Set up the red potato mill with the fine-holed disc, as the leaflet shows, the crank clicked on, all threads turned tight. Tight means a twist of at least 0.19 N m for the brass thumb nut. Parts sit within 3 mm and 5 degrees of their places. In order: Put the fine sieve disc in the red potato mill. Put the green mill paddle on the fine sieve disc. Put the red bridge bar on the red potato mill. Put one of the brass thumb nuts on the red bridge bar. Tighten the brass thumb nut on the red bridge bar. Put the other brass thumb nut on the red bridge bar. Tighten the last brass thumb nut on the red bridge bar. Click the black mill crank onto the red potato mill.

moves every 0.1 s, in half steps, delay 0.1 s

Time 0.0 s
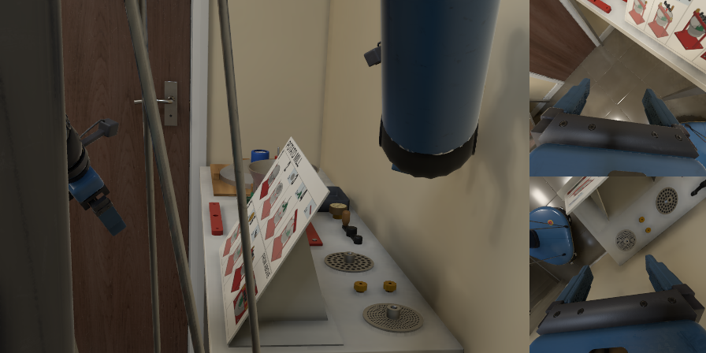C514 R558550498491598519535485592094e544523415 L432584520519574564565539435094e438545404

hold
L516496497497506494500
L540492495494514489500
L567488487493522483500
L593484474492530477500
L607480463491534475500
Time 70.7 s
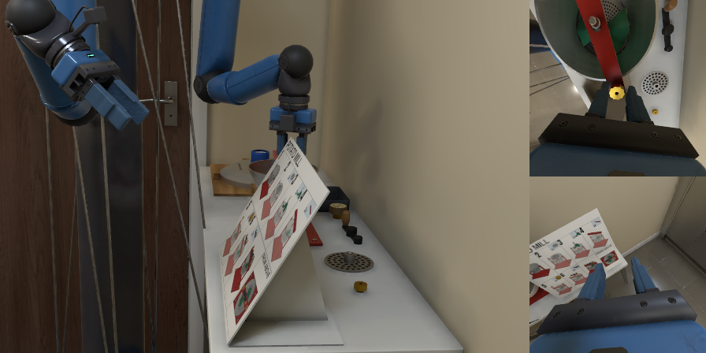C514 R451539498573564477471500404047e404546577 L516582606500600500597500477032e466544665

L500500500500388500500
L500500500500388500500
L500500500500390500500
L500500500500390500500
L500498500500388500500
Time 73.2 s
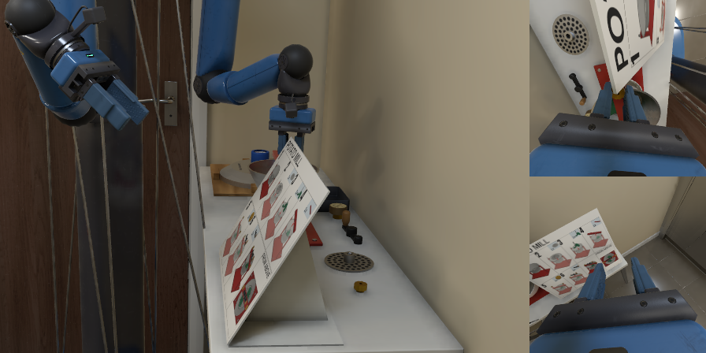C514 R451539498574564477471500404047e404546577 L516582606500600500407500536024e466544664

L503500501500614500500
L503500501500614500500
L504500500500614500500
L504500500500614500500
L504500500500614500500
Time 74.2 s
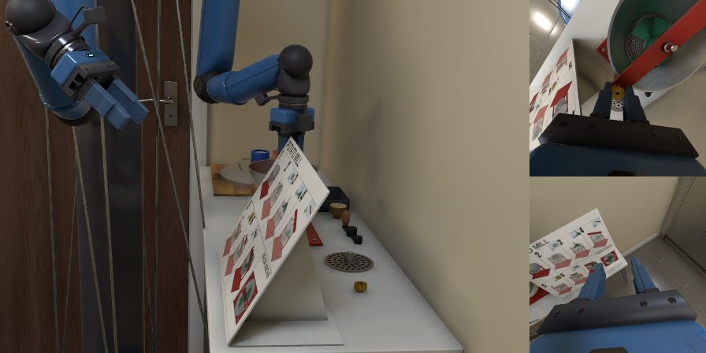C514 R451539498574564477471500404047e404546577 L516582606500600500581500559024e466544665

L504500499499614498500
L504500499499612498500
L504500499499614498500
L504500499498614501500
L502500499498614501500
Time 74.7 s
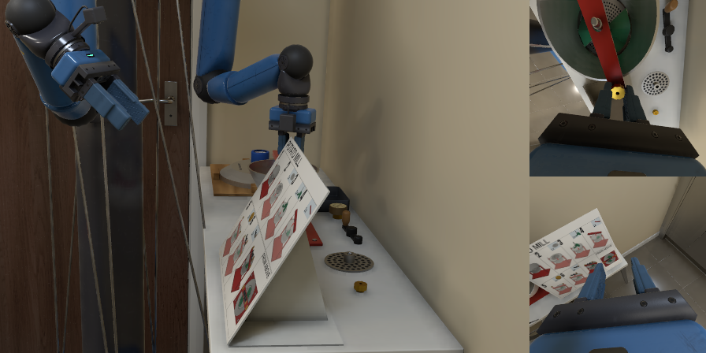C514 R451539498574564477471500404047e404546577 L516582606500600500590500457024e466544665

L502500499499614498500
L502500499499614498500
L502500499499594498510
L502500499500550500509
L502500499500514500500
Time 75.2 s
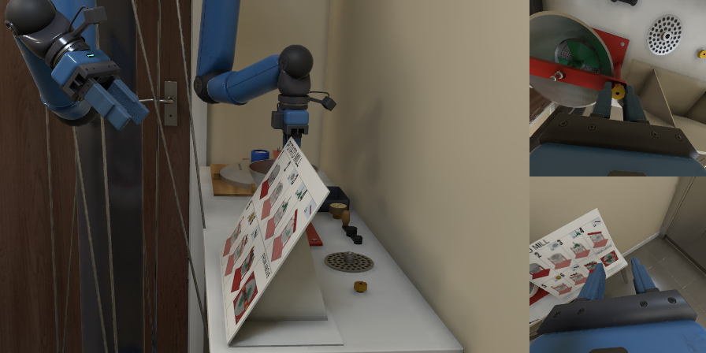C514 R451539498574564477471500404047e404546577 L516582606500600500517500401024e466544664

hold
L500500500499482498500
L498500501499438498500
L498500501498404501500
L500498500498390501500
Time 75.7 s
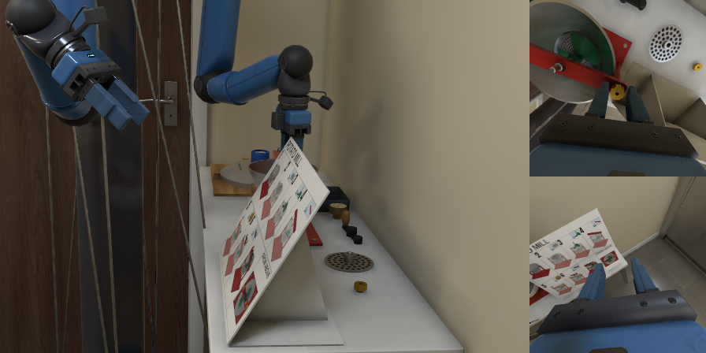C514 R452539498573564477471500404047e404546577 L516582606500600500545500411033e466544665

L500498500500388500500
L500500500500388500500
L500500500500388500500
L500500500501388502500
L500500500500388500500
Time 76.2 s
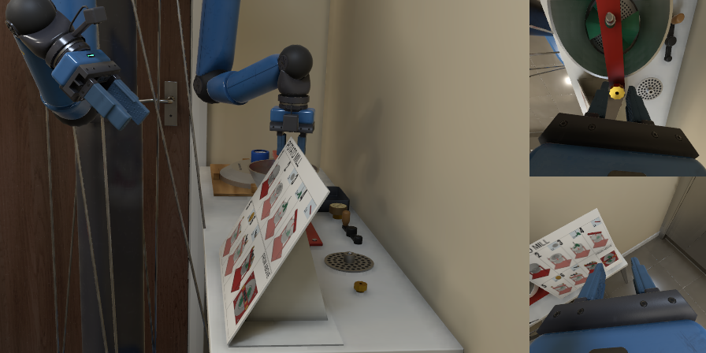C514 R452539498573564477471500404047e404546577 L516582606500600500600500496033e466544665

L500500500500388500500
L500498500500388500500
L500498500500388500500
L500500500500388500500
L500500500500388500500
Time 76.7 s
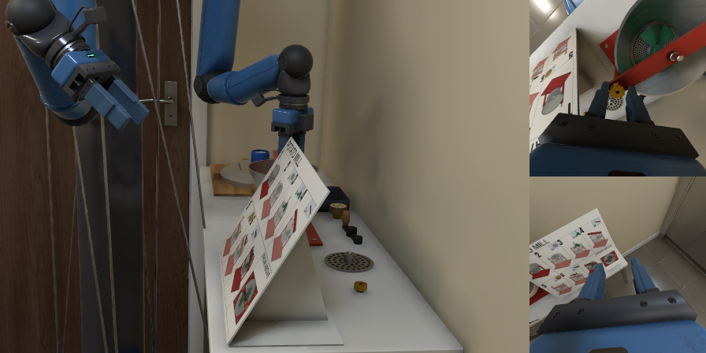C514 R451539498573564477471500404047e404546577 L516582606500600500552500586033e466544665

L500500500500388500500
L500500500500388500500
L500500500498388501500
L500498500498388501500
L500498500500388500500
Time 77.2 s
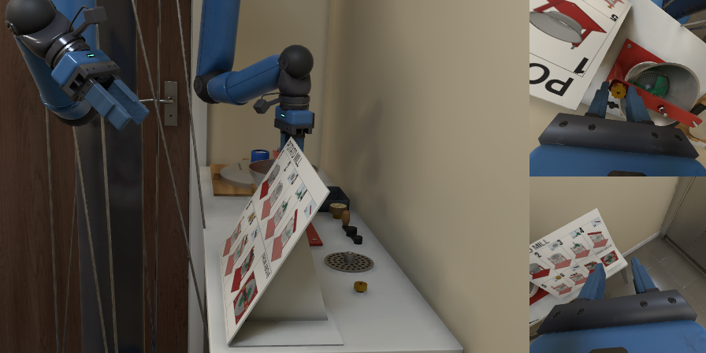C514 R451539498573564477471500404047e404546577 L516582606500600500450500586033e466544664

L500500500500388500500
L498500501500388500500
L498500501500388500500
L500500500500406500481
L500500500500450500500
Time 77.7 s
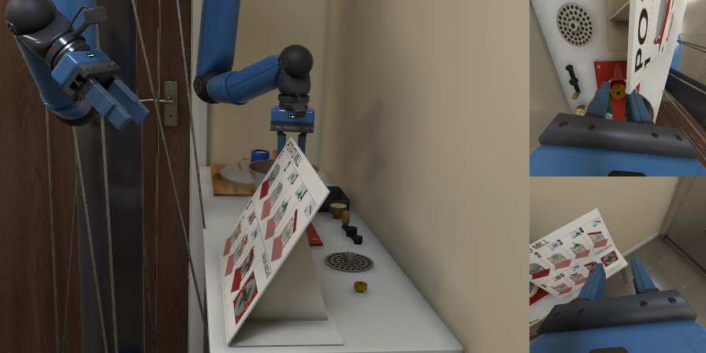C514 R451539498573564477471500404047e404546577 L516582606500600500400500499033e466544665

L500498500500484500500
hold
hold
hold
hold
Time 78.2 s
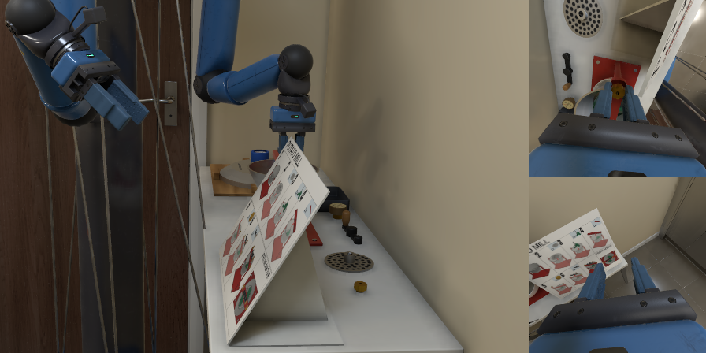C514 R451539498574564477471500404047e404546577 L516582606500600500401500485023e466544665

hold
L503500501500548500500
L503500501500594500500
L503500501500610500500
L503500501500612500500
L503500501500612500500
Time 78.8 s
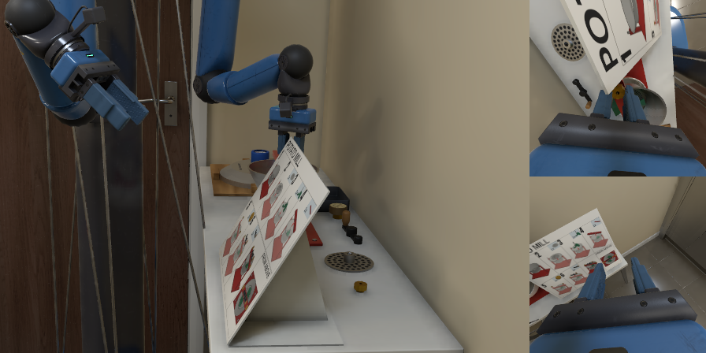C514 R451539498574564477471500404047e404546577 L516582606500600500413500549023e466544664

L503500501499612498500
L503500501499612498500
L504500500500612500500
L504500500500612500500
L504500500500612500500
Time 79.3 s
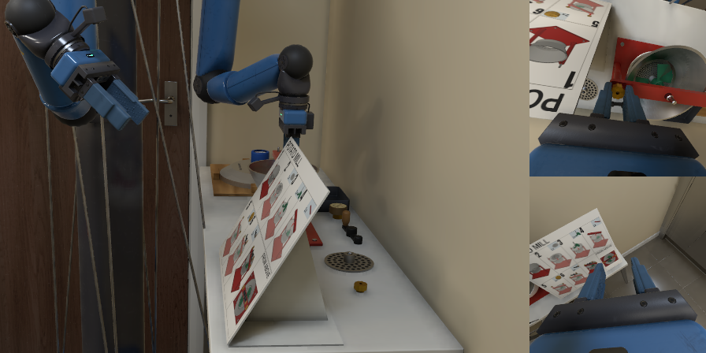C514 R451539498574564477471500404047e404546577 L516582606500600500499500600023e466544665

L504500499500612500500
L504500499498612501500
L504500499498612501500
L504500499499612498500
L504500499499612498500
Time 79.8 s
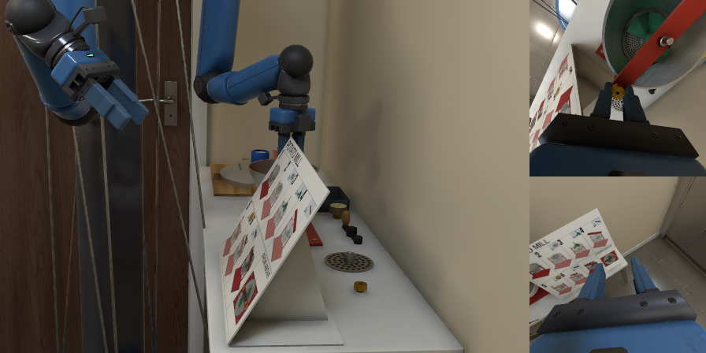C514 R451539498574564477471500404047e404546577 L516582606500600500587500550023e466544664

L504500499500612500500
L504500499498612501500
L502500499498612501500
L502500499499612498500
L502500499499604498500
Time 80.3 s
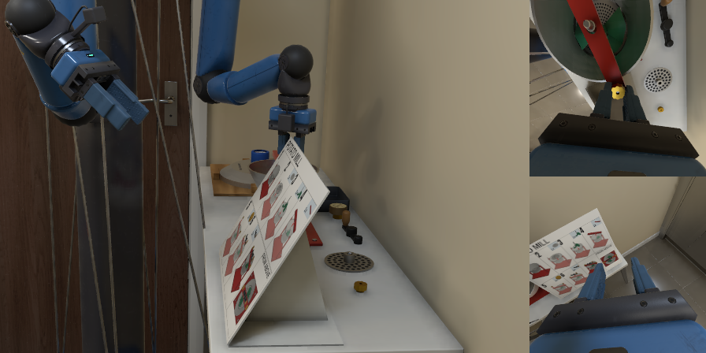C514 R451539498574564477471500404047e404546577 L516582606500600500586500450023e466544664

L502500499500566500500
L502500499500526500500
hold
hold
L502500499500502500510
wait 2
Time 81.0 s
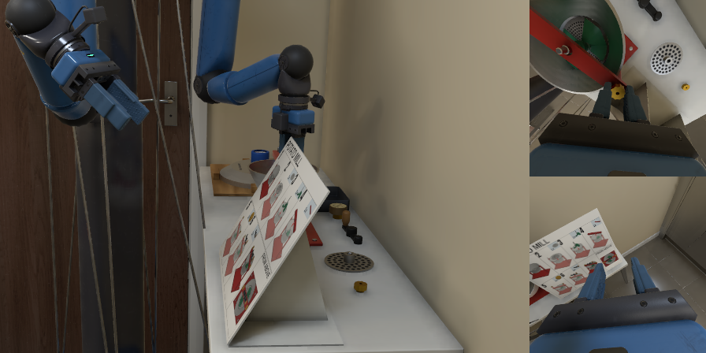C514 R451539498574564477471500404047e404546577 L516582606500600500561500421025e466544664

hold
hold
L500500500500502500500
hold
hold
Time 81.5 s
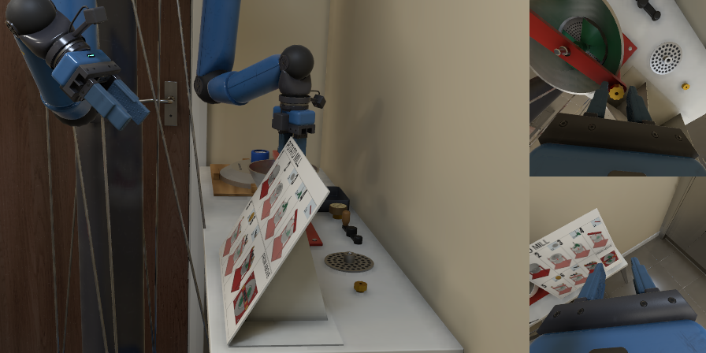C514 R452539498573564477471500404047e404546577 L516582606500600500560500420035e466544664

L501480497491498493500
L510460494484490487506
L529462486478466489500
L548476479472440494509
L562490471470422501500
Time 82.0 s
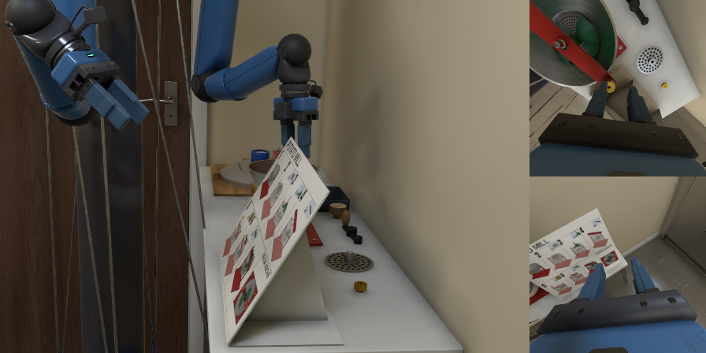C514 R451539498574564477471500404047e404546577 L520575604508599488573486433043e464544666

L566502465470412512500
L562514462471410520500
L558522462471410525500
L552528458471412529500
L547534455470414533500
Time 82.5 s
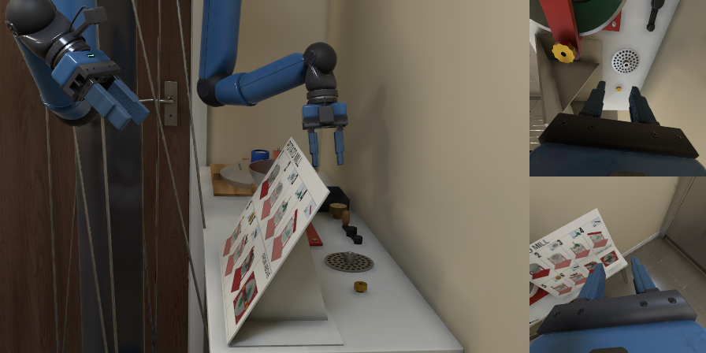C514 R452539497573564477471500404047e404546577 L537578594511594469599493514044e468545658

L542538453473414539500
L537540453474416543500
L530544451476418546500
L525544449477418550500
L520544449480420553500
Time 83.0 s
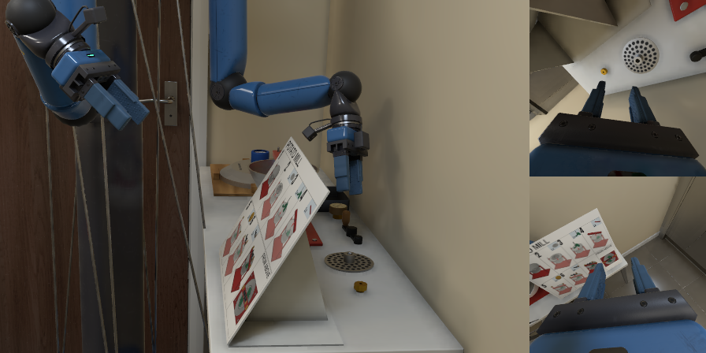C514 R451539498573564477471500404047e404546577 L548590580506588453552537577044e477546652

L516542448483422554500
L511540448484422558500
L508540449485424560500
L506538450488424561500
L503538449489426565500
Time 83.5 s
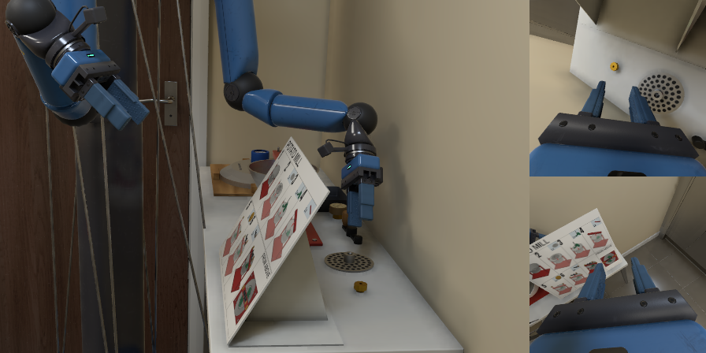C514 R451539498573564477471500404047e404546577 L552601566499581441463554576044e486545646

L501538450490428566500
L500536452492430566500
L501532459493440559500
L500526468495452552500
L499520477496464538500
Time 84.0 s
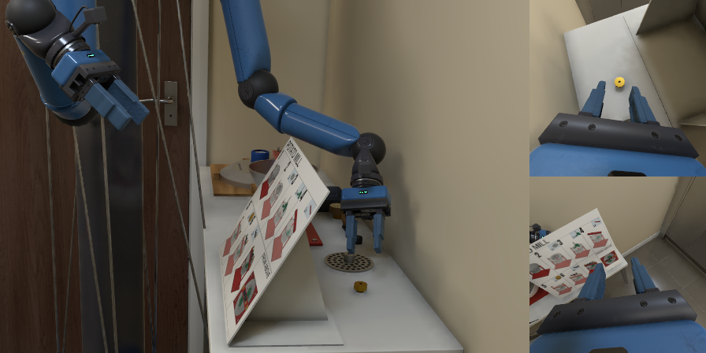C514 R452539498573564477471500404047e404546577 L553611553493573432405516528044e495543638

L498514484499476524500
L499506492499488513500
L499500498
L500500500
hold
hold
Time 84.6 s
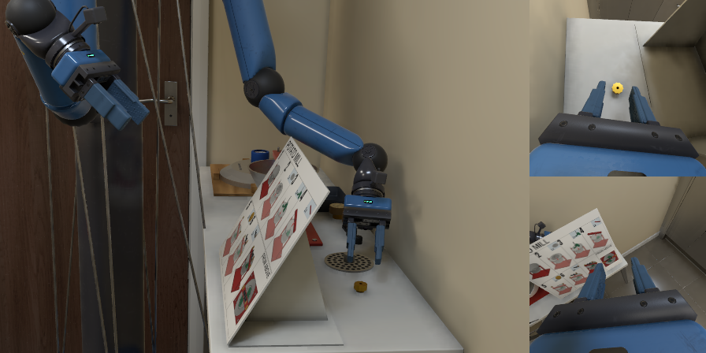C514 R451539498573564477471500404047e404546577 L553614550491571430401500512044e499541635

L497518488
L496536478
L495540476
L497534477
L497526482
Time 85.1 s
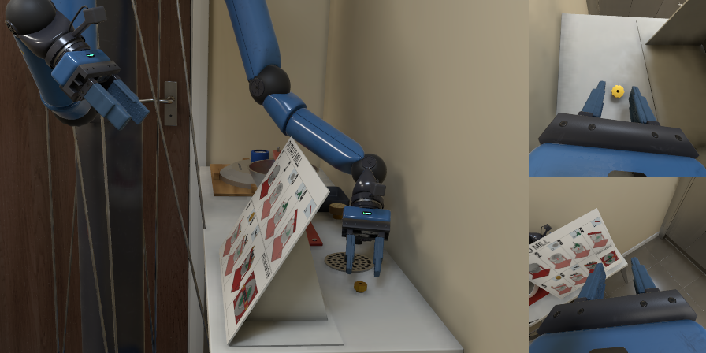C514 R451539498573564477471500404047e404546577 L552620546491570430401500513044e503539631

L497520488
L498510494
hold
hold
L500500500500498500460
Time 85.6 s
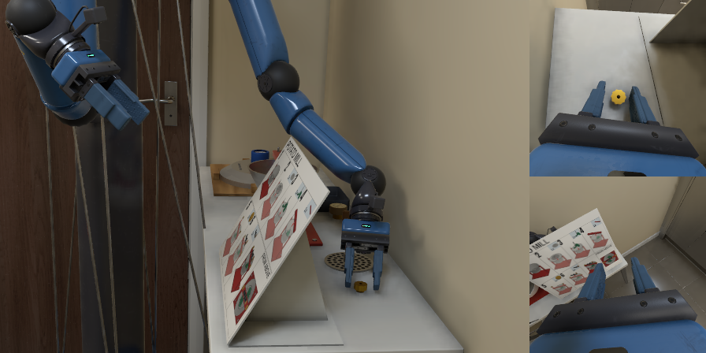C514 R451539498573564477471500404047e404546577 L552625543491571430401500513044e507537626

L500500500500498500460
L500500500500500500460
L501500502500500500462
hold
hold
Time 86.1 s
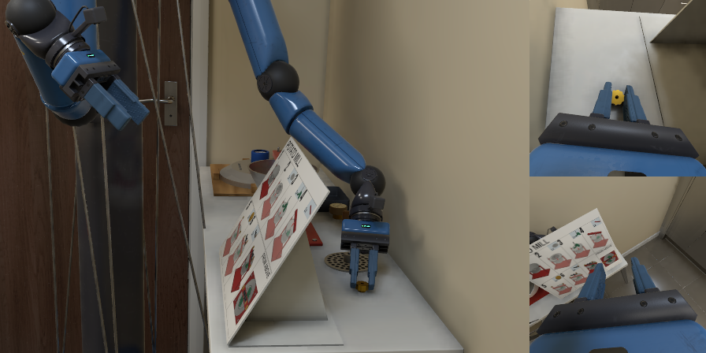C514 R451539498573564477471500404047e404546577 L552625543492571430401500512024e507537626

hold
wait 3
L500482500
L498460501
L491436510500502500500
L485416521498504501500
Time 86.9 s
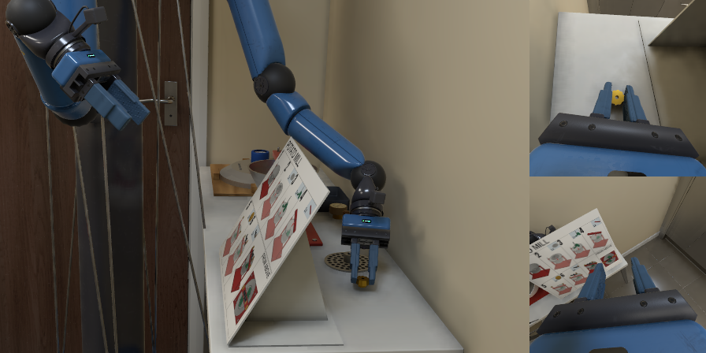C514 R452539497573564478471500404047e404546577 L552621543492571430401500512023e504539629

L480400532496506501500
L476394538494506502500
L473394539494506502500
L469396536496506501500
L465396538496506501500
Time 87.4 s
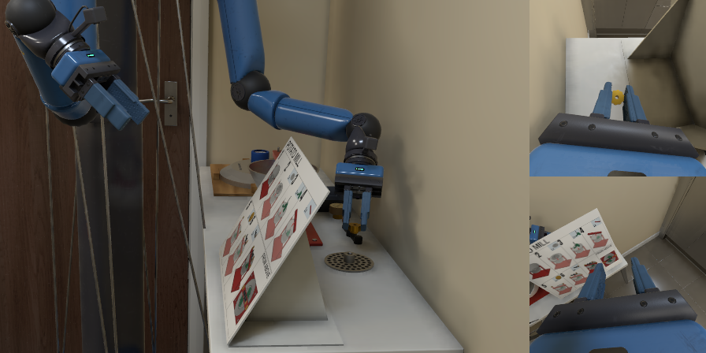C514 R451539498574564477471500404047e404546577 L546594552488569428401500516023e490544642

L461398537496506501500
L457400537496506501500
L451402539496506501500
L441408541496506501500
L433418542496506501500
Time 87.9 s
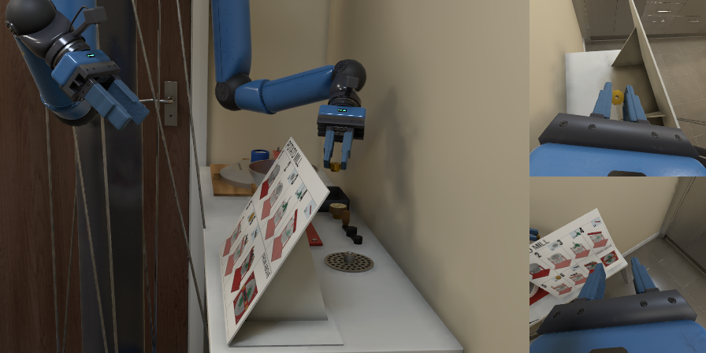C514 R452539498574564477471500404047e404546577 L535566563485567427402500520023e480546650

L422442546496506501500
L410468549496506501500
L403502548496506501500
L405532547498506501500
L412554544498506501500
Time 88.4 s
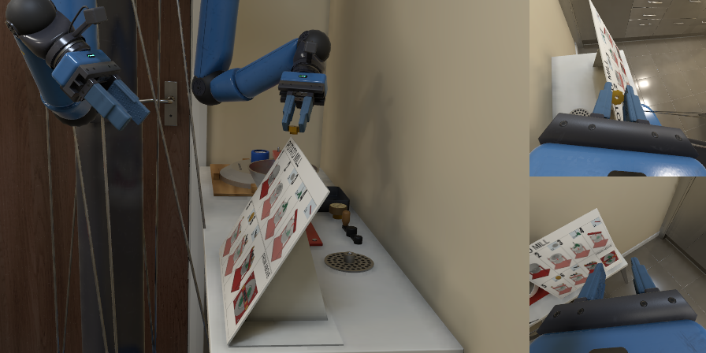C514 R452539498573564478471500404047e404546577 L512554576481565426403500525023e462544662

L421566540
L436566534500504500500
L451558528
L465544520
L477530513
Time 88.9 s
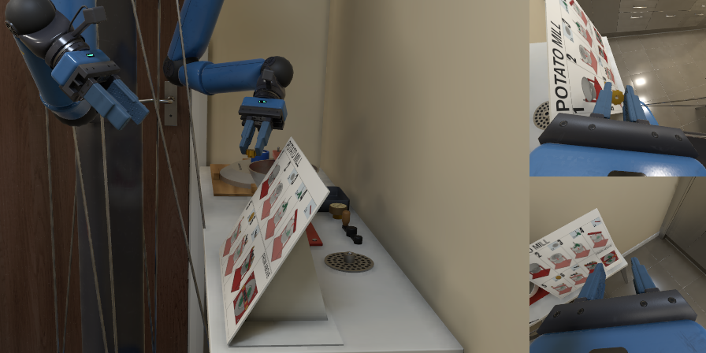C514 R451539498574564477471500404047e404546577 L492570586478564426404500528023e443535679

L488514507500502500500
hold
hold
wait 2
B500500501
B497503509
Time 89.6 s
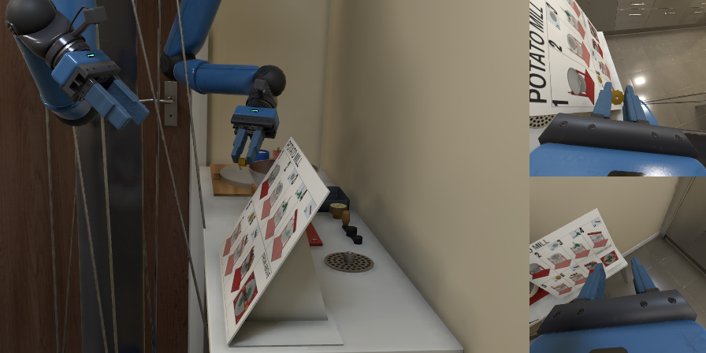C514 R452539498573564477471500404047e404546577 L489575588478564427404500529023e441533682

B491507523
B485512539
B480516553
B477519562
B475520566
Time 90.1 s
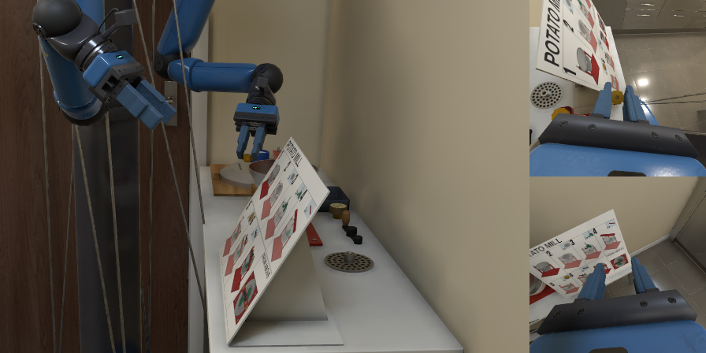C514 R464540508576564486481501402047e408546583 L492575601486564425402500518023e433533690

B475520566
B476518562
B480515554
B485511542
B491508527
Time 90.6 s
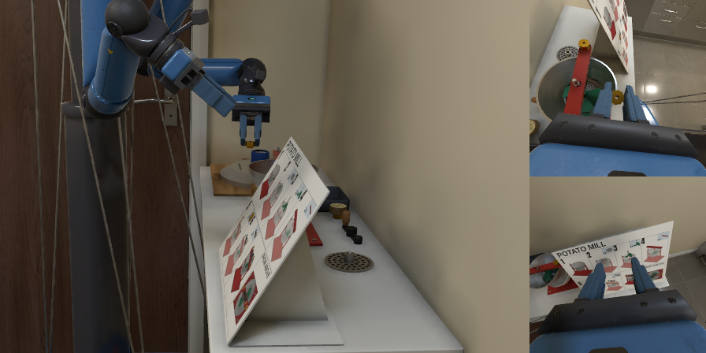C514 R487539538577564504505500400047e415546596 L491574636504564423400500494023e413533707

B496503511
hold
hold
hold
hold
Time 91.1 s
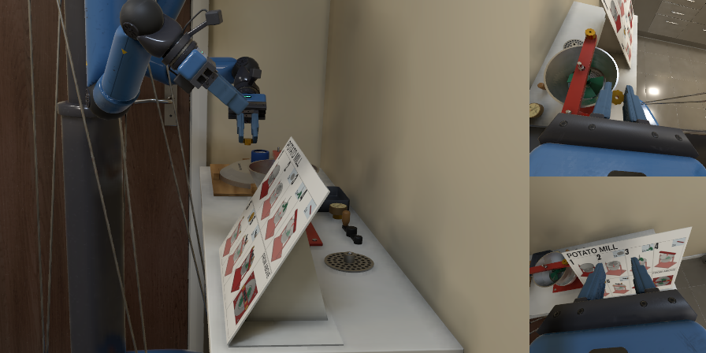C514 R491539544576564508510500401047e416546599 L490575641508564424401500490023e409533709

L498500504500500500500
hold
hold
hold
hold
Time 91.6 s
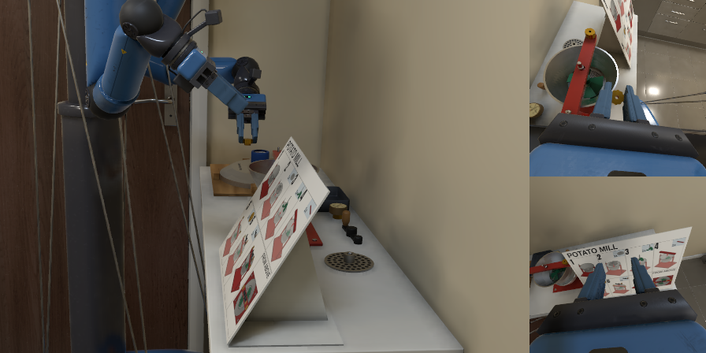C514 R491539544576564508510500401047e416546599 L490575642508564424401500490023e409533709

L514498512502486500500
L527498529504470500500
L539498541508456500500
L547498549510448502500
L547498549508448502500
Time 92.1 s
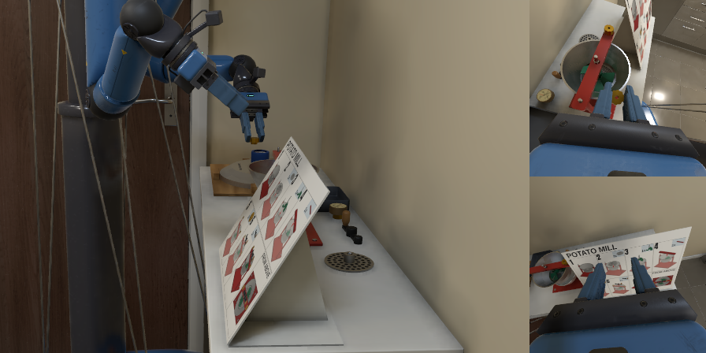C514 R491539544576564508510500401047e416546599 L496574647523567429405500470023e405531708

L543500545506454502500
L535502535504466502500
L526504525502476502500
L514504514
L504502506500496500500
